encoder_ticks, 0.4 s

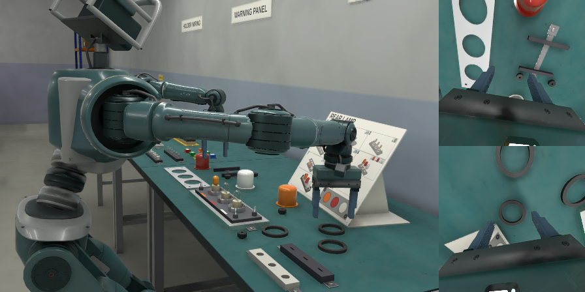R joints 89 42 -96 72 -88 84 -41, 560 -293 48, -1 1 -100, -94 34 1, 81. L joints 99 58 -102 101 -87 85 -47, 464 292 86, 1 0 -100, 100 0 1, 70. Torso joints 301. Base. Camera -113 -1164 419, 37 91 -19, 93 -37 2
3058,2529,959,2865,1043,3002,1584,81,3169,2707,892,3201,1063,3010,1514,70,301,0,0,2048

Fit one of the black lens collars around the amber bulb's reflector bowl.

3042,2530,956,2867,1033,2979,1592,81,3169,2707,893,3201,1063,3010,1514,70,302,0,0,2048
